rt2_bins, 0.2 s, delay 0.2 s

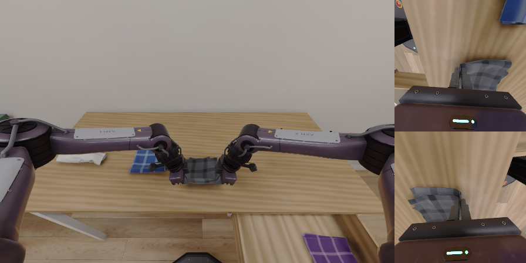R 446 -96 864, 0 25 -97, -100 0 0, 4. L 447 53 864, 0 -24 -97, 100 0 0, 5. Base. Head 0 45. Camera 138 -1 1482, 70 0 -71, 0 -100 0

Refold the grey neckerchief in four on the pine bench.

0 121 128 124 128 128 128 255 122 128 124 128 128 128 245 128 128 128 128 128
